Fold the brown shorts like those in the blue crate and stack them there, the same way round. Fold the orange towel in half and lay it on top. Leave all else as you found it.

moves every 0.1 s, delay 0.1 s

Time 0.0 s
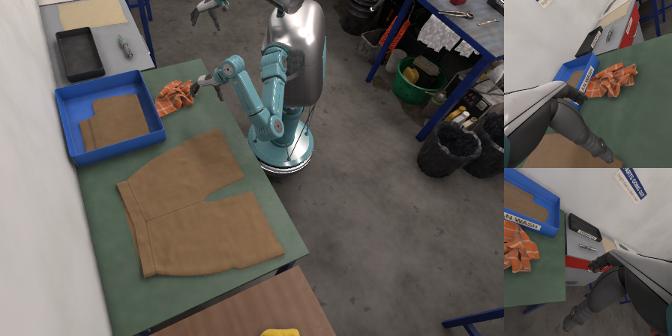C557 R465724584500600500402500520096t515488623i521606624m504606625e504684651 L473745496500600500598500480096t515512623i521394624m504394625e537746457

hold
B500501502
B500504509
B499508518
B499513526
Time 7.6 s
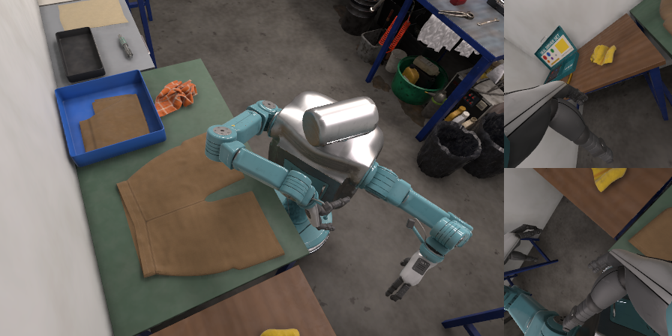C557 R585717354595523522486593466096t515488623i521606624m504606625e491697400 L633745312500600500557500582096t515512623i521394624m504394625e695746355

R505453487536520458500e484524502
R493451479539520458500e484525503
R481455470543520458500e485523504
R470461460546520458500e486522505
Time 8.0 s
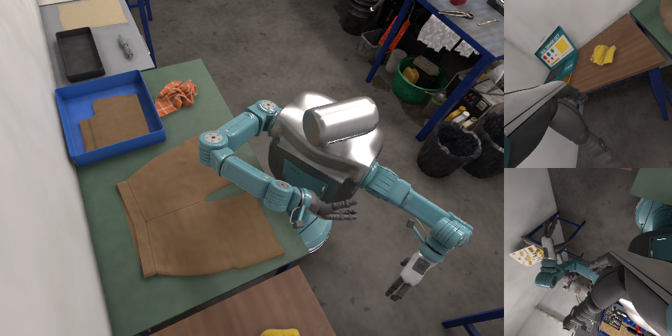C557 R586695346591460488541590516096t515488623i521606624m504606625e485706400 L633745312500600500557500582096t515512623i521394624m504394625e695746356

R460470452547520459500e487522505
R452482447547520461500e488518506
R446495444547521463500e490513506
R443508446547521465500e491509507
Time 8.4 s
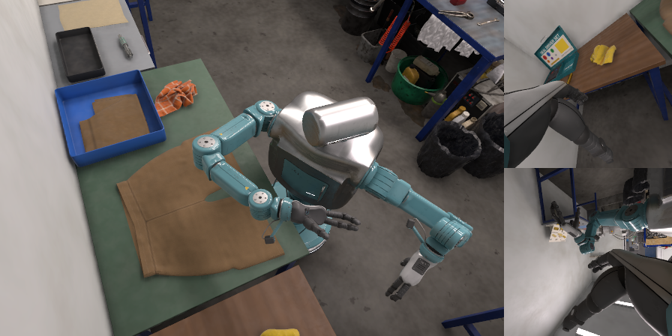C557 R567684323550448430587529540096t515488623i521606624m504606625e480714402 L633745312500600500557500582096t515512623i521394624m504394625e695746355

R442522450547520466500e491508508
R442535456547519468500
R442546463547519469500
R440554471545520471500e493505507
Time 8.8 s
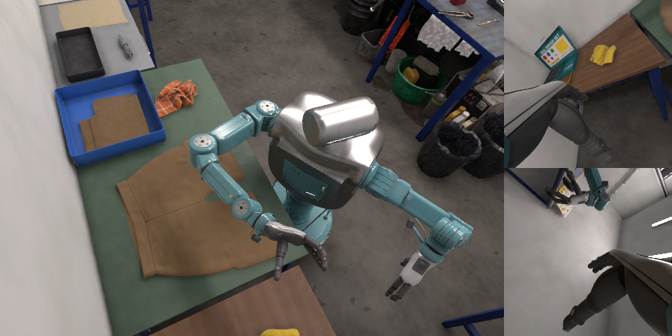C557 R541696301509496400593465510096t515488623i521606624m504606625e476717405 L633745312500600500557500582096t515512623i521394624m504394625e695746355

R431562478543523475500e492504509
R418567484542526479500e493502508
R403568493540529483500e493499509
R396563506537530486500e493496509
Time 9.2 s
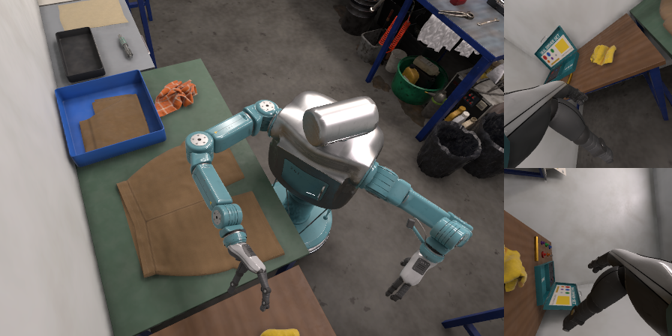C557 R509725293485557419570448451096t515488623i521606624m504606625e473719409 L633745312500600500557500582096t515512623i521394624m504394625e695746356

R398555519533528488500e493496511
R410546530529525487500e494495509
R424537537525522487500e494495509
R439528539521519487500e495495508
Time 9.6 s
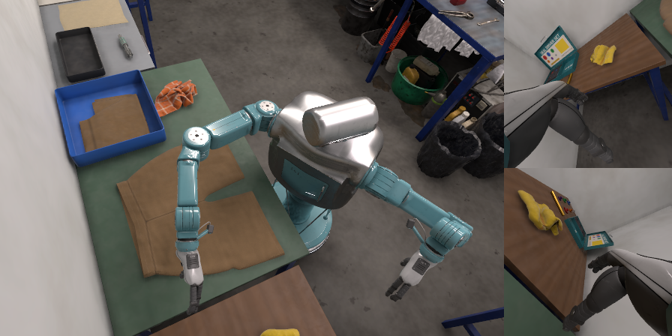C557 R468749303476590463534472410096t515488623i521606624m504606625e470718413 L633745312500600500557500582096t515512623i521394624m504394625e695746355

R450521538518516487500e496496506
R461514535515513487500e498495505
R470510531511510489500e497496506
R477506526508508491500e497497504
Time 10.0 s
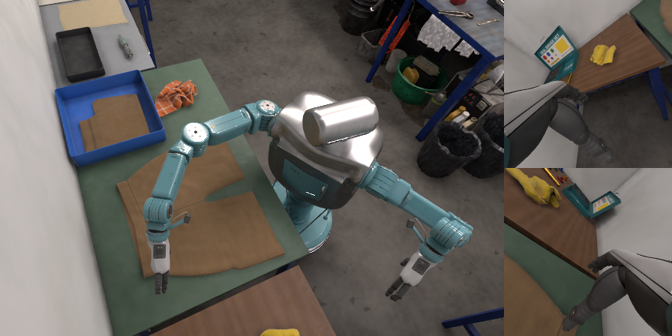C557 R448758319489599490510491401096t515488623i521606624m504606625e468716416 L633745312500600500557500582096t515512623i521394624m504394625e695746356

R483504521507506492500
R488502515505505494500
R493502510503503496500
R497501505
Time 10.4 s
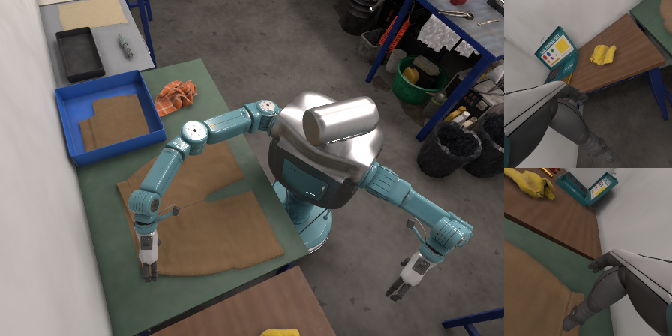C557 R442759327499600499501499400096t515488623i521606624m504606625e467716417 L633745312500600500557500582096t515512623i521394624m504394625e695746356

hold
hold
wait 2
L499501500501501501500
L497503500501502501500
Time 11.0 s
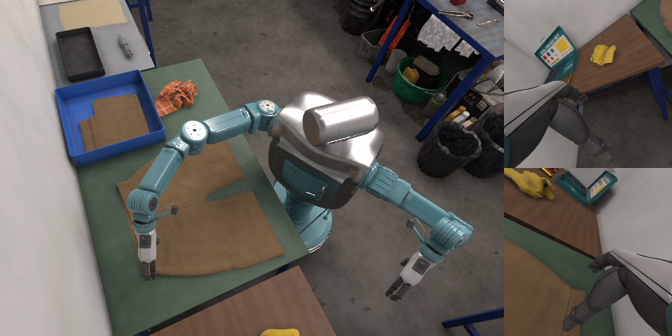C557 R442759328500600500501500400096t515488623i521606624m504606625e467716418 L633745312500600500557500582096t515512623i521394624m504394625e695746356

L496505499502503502500e497507498
L494507499502504503500e495510497
L492507499503506503500e495511496
L490508500503507504500e494511496
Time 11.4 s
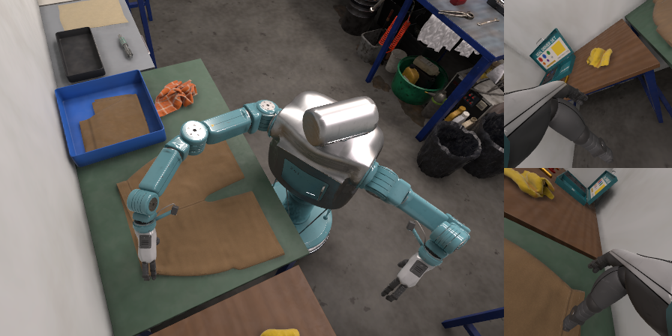C557 R442759328500600500501500400096t515488623i521606624m504606625e467716418 L631748312496600503561500579096t515512623i521394624m504394625e694748355

L487509500503508505500e492513495
L484511499504509506500e491514494
L481511499504511506500e490514493
L478511501504513507500e487516491
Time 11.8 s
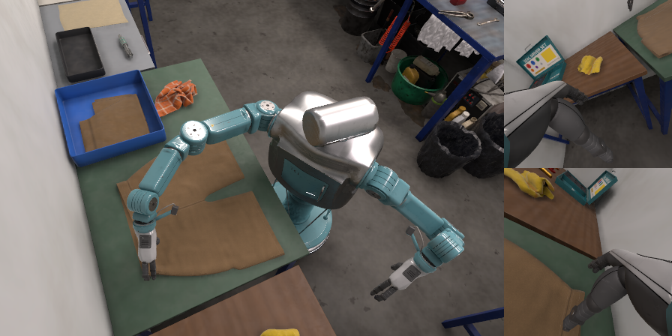C557 R442759328500600500501500400096t515488623i521606624m504606625e467716418 L625752312490599509571501571096t515512623i521394624m504394625e691753353

L474510501504514508500e484517489
L471510502503515508500e481517488
L467508503502516508500e479516486
L463507505502518509500e477515484
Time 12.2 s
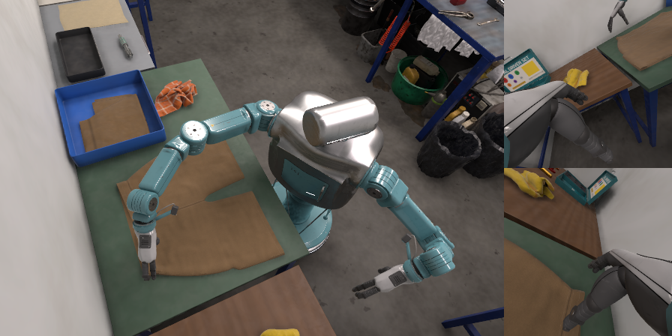C557 R442759328500600500501500400096t515488623i521606624m504606625e467716418 L613756313482597517584506554096t515512623i521394624m504394625e684760348

L460505507502519509500e475513482
R499500500 L458503509501520509500e472511481
L456500512500521509500e470508480
L454499514499521508500e468505479
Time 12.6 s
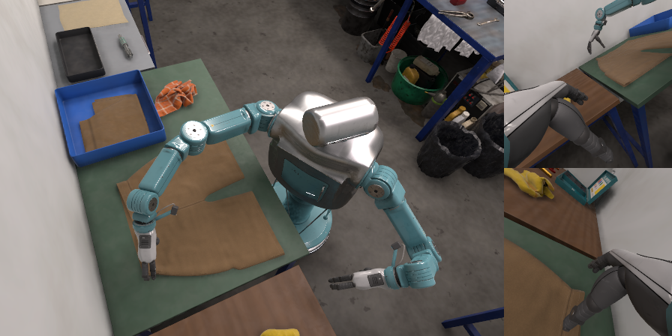C557 R441759328500600500501500400096t515488623i521606624m504606625e467716418 L596757316476594525594516529096t515512623i521394624m504394625e674765340

L454497516498522507500e467501479
R500500500 L454496518497522506500e466497479
L456495521496522506500e466493479
L458495523495521505500e467490480
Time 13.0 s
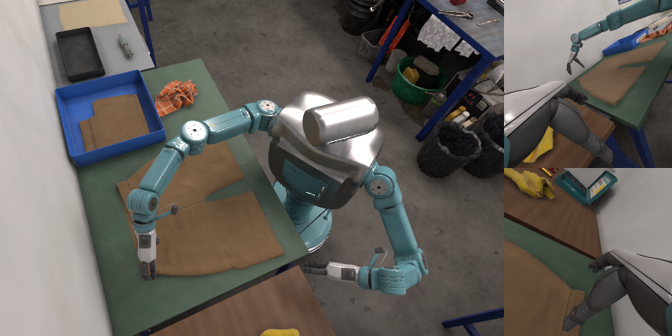C557 R442759328500600500501500400096t515488623i521606624m504606625e467716418 L576756323477593529597526496096t515512623i521394624m504394625e660765331

L460496524495521504500e468487481
L463496524494520502500e468483482
L467498524493519501500e470480484
L471499523492517501500e473478486
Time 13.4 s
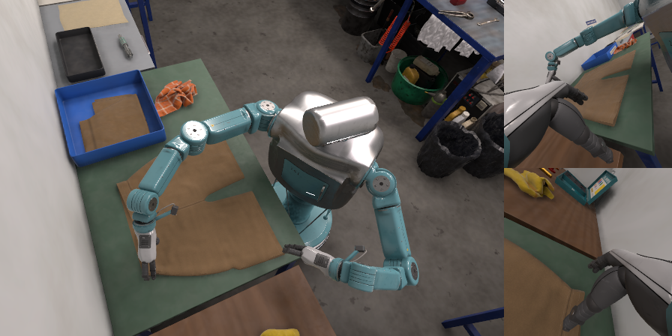C557 R441759328500600500501500400096t515488623i521606624m504606625e467716418 L560754333482594528590527465096t515512623i521394624m504394625e646759322

L474501521492516500500e475477488
L478502519492515499500e476475489
L481503517492513498500e478475491
L484504514492512498500e481475493
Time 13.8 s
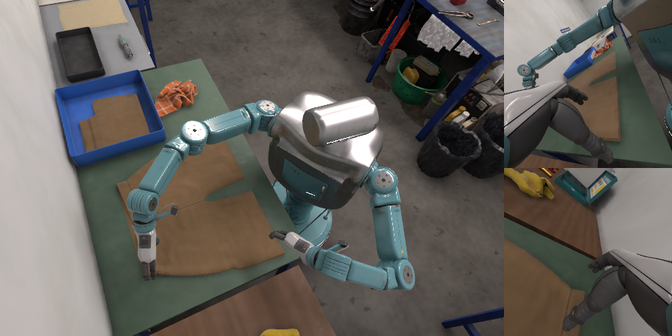C557 R441759328500600500501500400096t515488623i521606624m504606625e467716418 L549755341489597520579521442096t515512623i521394624m504394625e635749316

L487505511492510497500e483476495
L489505508492509497500e484478497
L491505506493507498500e488479498
L493505504494506498500e491481498
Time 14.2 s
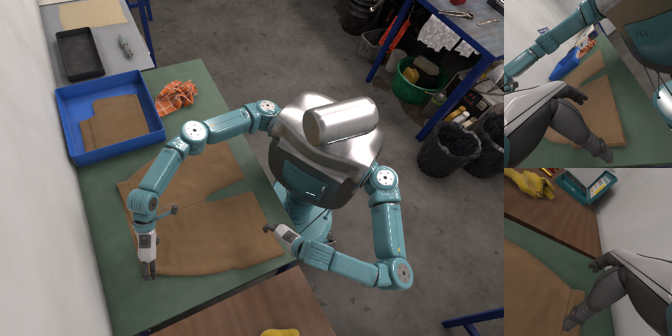C557 R441759328500600500501500400096t515488623i521606624m504606625e467716418 L544757345496599509570510429096t515512623i521394624m504394625e627739314

L496505502494505498500e492484499
L497504501495504498500e494487499
L497503500496503499500e495489500
L498502500498502499500
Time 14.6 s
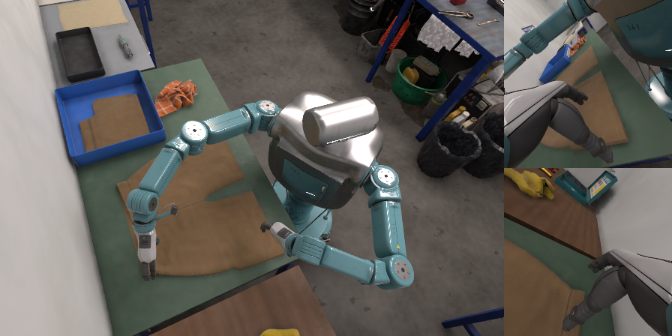C557 R441759328500600500501500400096t515488623i521606624m504606625e467716418 L542759345499600502565502424096t515512623i521394624m504394625e623732313

hold
hold
L500501500m500501500
R500502500t500506501i500494501m500494500 L500502500t500494501i500506501m500506500
R500504500t500511501i500489501m500488500 L500504500t500489501i500511501m500512500
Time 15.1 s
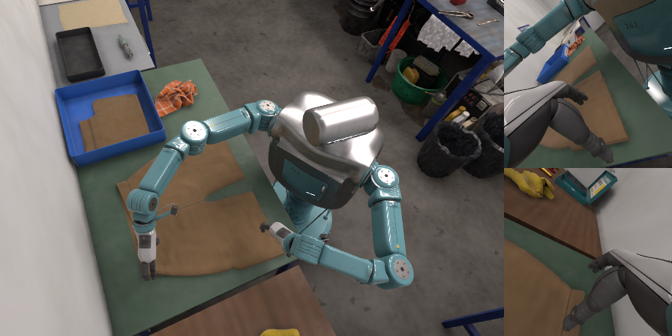C557 R441759328500600500501500400096t515488623i521606624m504606625e467716418 L542759345500600501564501423096t515512623i521394624m504394625e622731314

R500506500t500511501i500488501m500488500 L500506500t500489501i500512501m500512500
R501507500t500512500i500488500m500488500 L500507500t500487500i500512500m500512500
R501507500t500512500i500489500m500488500 L500507500499500500500t500488500i500511500m500512500
R500508500t500512500i500489500m500488500 L499508499t500488500i500511500m500512500
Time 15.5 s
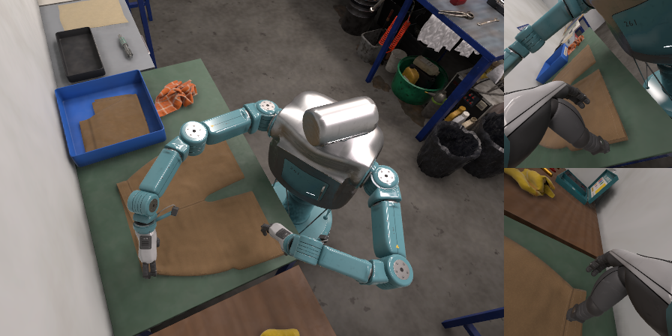C557 R442762328500600500501500400078t515500624i521592626m504593625e467717418 L542762345500600501564501423077t515500624i521408626m504407625e623732314

R500508501t500513500i500489500m500488500 L499509499t500487500i500511500m500512500
R501509501t500501500i500500499m500499500 L500509500t500497500i500501500m500501500
R501510500t500509499i500495499m500498499 L500509500t500487499i500507499m500503499
R500510500t499500500i500498500m500498500 L500510500t500499500i500504500m500504500
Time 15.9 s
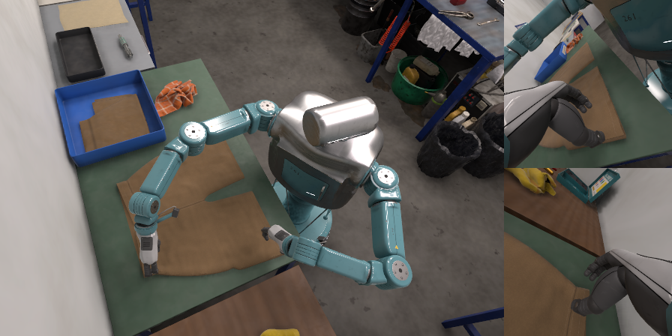C557 R442765328500600500501500400052t515513624i521580625m504580625e466719419 L542765345500600500564500423051t515486624i521420626m504420625e623734314

R500509500t500504500i500495500m500495500 L499510500t500497500m500505500
R501509500t500503500i500496500m500496500e499501500 L499509500t500501500i500502500m500504500
R501510500t501504500m500499500e499500501 L500509500t501489498i500507499e501501500
R500509500t501516498i500490499m500496499 L500509499t500499500i500501500
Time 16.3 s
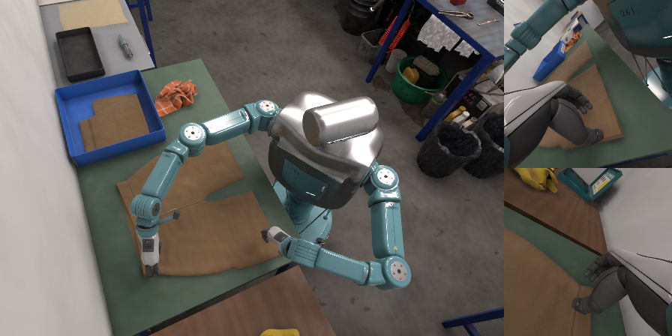C557 R442769328500600500501500400046t515516624i521577625m504578625e466720419 L541769345500600500564500423044t515482624i521424625m504423625e623736314

R500508501t500501500i500500501m500499500 L500509499t500495500i500504500m500502500
R500508501t500509499i500494500m500495500 L499509500t499505501i500497500m500501500
R500508500t499493501i500504501m500500501 L499508500i500498500
R501508500 L500506500
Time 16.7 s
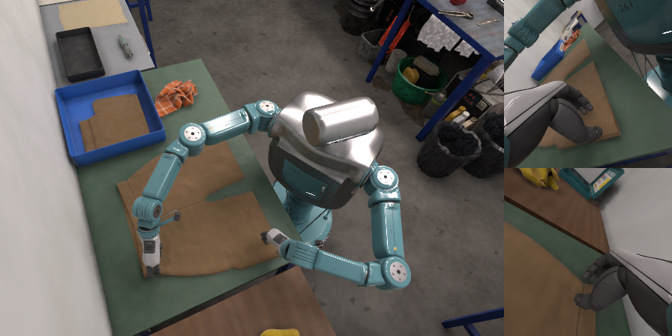C557 R442773329500600500501500400035t515524624i521573625m504575625e465721419 L541773345500600500564500423037t515478624i521428625m504425625e624737314

R501506500i500504500 L500506500
R500505500t500497500 L500505500
L500503500
hold
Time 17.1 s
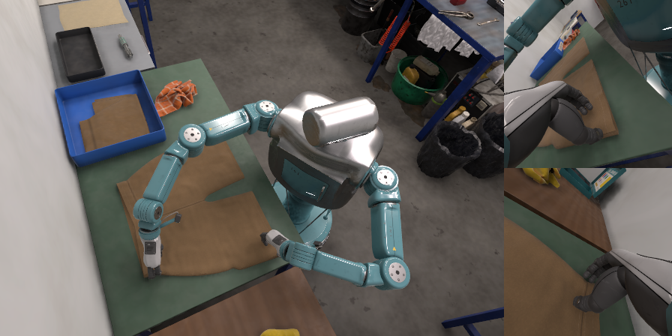C557 R442776329500600500501500400041t515519624i521575625m504575626e465723419 L541776345500600500564500424041t515481624i521425625m504425625e624739314

hold
R500502500 L500502500
R500504500 L500504500
R500506500 L500506500
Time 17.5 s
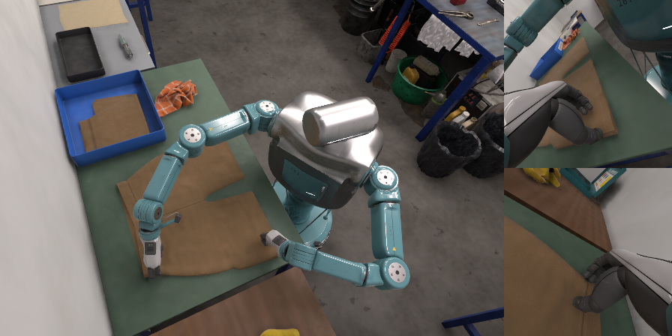C557 R442776329500600500501500400042t515519624i521575625m504575626e465723419 L541776345500600500564500423042t515481624i521425625m504425625e624739314

R500507500 L500506500
R500506500 L500506500
R500505500 L500505500
L500503500
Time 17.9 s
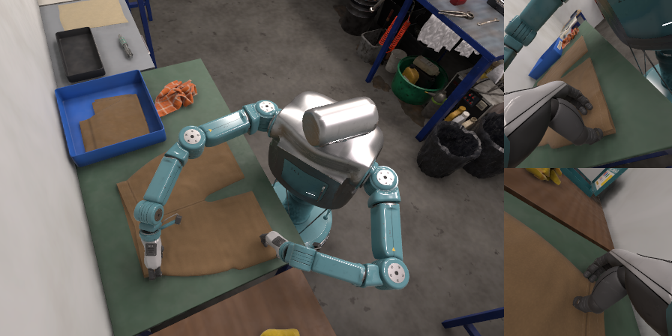C557 R442779329500600500501500400042t515519624i521575625m504575626e465724419 L541779345500600500564500423042t515481624i521425625m504425625e624740314

hold
hold
R500501500 L500501500
R500502500 L500502500
R500502500 L500502500
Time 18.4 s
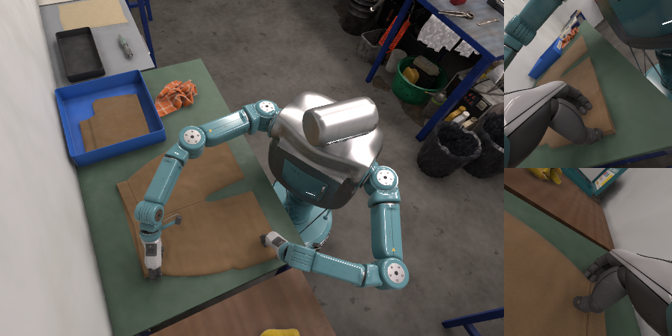C557 R442779329500600500501500400042t515519624i521575625m504575626e465725419 L541780345500600500564500423042t515481624i521425625m504425625e624741314

hold
Rm500500499
hold
Rt500503500i500497500m500497500 Lt500497500i500502500m500502500
R500501501t500505500i500495500m500496500 L499501501t500495500i500504500m500504500
R500501502 Lt500495500
R500501502t500505500i500495500m500496500 L499501501t500495500i500504500m500504500
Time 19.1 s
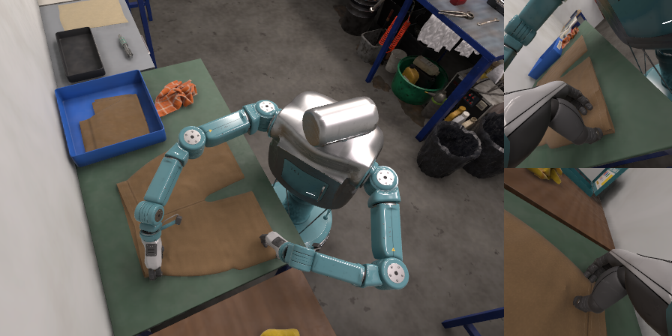C557 R442780329500600500501500400038t515520624i521573625m504573625e465725419 L541780345500600500564500424038t515479624i521426625m504427625e624741314

R500501502i500495500m500496500 L499501501t500496500i500504500m500504500
R500501502t500504500i500495500m500496500 L499501501t500496500i500505500m500504500
R500501502t501505500i500495500m500496500 L499501501t500496500m500505500
R500501502t501505500i500495500m500496500 L499501501t500496500i500505500m500505500
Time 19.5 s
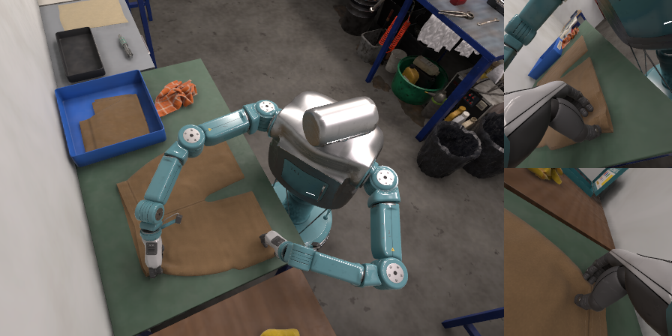C557 R442780330500600500501500400030t514524624i521567625m504569625e464725420 L541780346500600500564500424029t515475624i521430625m504431625e623741314

R499501502t501505500i500495500m500496500 L499501501t500495500i500505500m500505500
R499501502t501505500i500495500m500496500 L498501501t500495500i500505500m500505500
R500501502t500506500i500494500m500496500 L498501501t500496500i500506500m500505500
Rt500506500i500494500m500496501 L499501501t500495500i500506500m500505500
